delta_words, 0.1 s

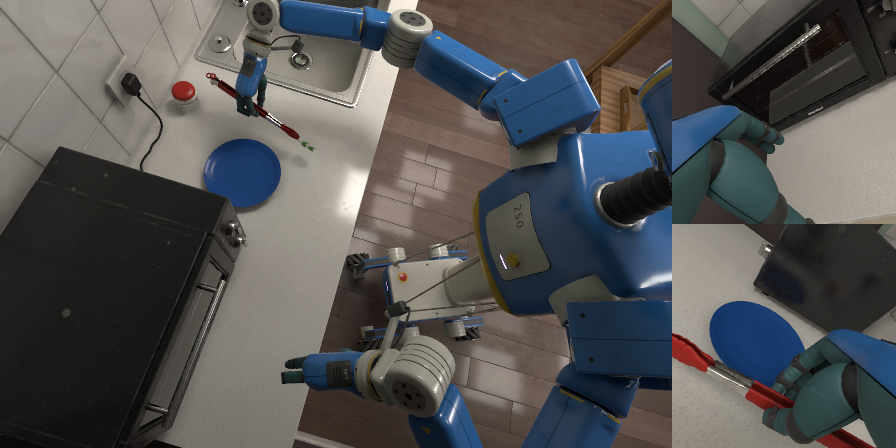R -120 787 576, 7 99 -7, -52 -2 -85, 9, tips 15 35 124, 21 59 125, 5 60 124. L 49 653 -34, 0 100 0, 99 0 12, 96, tips 15 12 123, 21 -106 124, 4 -106 125. Base. Camera 876, 10 94 32, 99 -11 0

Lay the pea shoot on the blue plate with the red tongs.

R left 19 up 3 near 7 tipaway 1 cw 9 tipleft 1 close 9t502515495i499490496m500494498 L right 0 B500500500
